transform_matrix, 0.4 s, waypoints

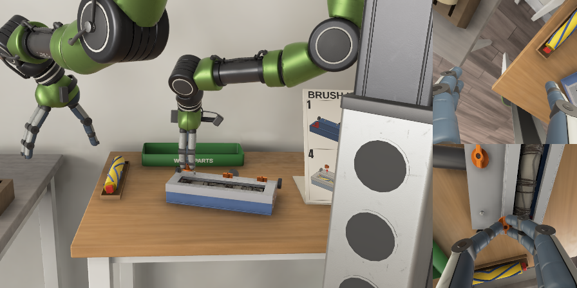R 472 -151 85, -4 6 -100, -62 78 8, 4, tips 0 -11 146, 12 9 147, -12 9 146. L 569 141 170, 0 0 -100, -18 -98 0, 126, tips 0 75 145, 12 -74 147, -12 -74 147. Base. Camera -311 638 474, 63 -72 -29, -75 -67 3
right matrix: -0.780 -0.624 -0.043 0.472 -0.626 0.778 0.064 -0.151 -0.006 0.077 -0.997 0.085; gripper: 0.004; thumb: 0.000 -0.011 0.146; index: 0.012 0.009 0.147; middle: -0.012 0.009 0.146
left matrix: 0.984 -0.178 -0.003 0.569 -0.178 -0.984 -0.003 0.141 -0.002 0.004 -1.000 0.170; gripper: 0.126; thumb: 0.000 0.075 0.145; index: 0.012 -0.074 0.147; middle: -0.012 -0.074 0.147
base: 0.000 0.000 0.000

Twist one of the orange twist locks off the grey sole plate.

right matrix: -0.989 0.146 0.013 0.429 0.146 0.986 0.074 -0.034 -0.003 0.075 -0.997 0.085; gripper: 0.000; thumb: 0.000 0.010 0.134; index: 0.012 -0.007 0.139; middle: -0.012 -0.006 0.139
left matrix: 0.984 -0.178 -0.003 0.569 -0.178 -0.984 -0.004 0.141 -0.002 0.005 -1.000 0.170
base: 0.000 0.000 0.001
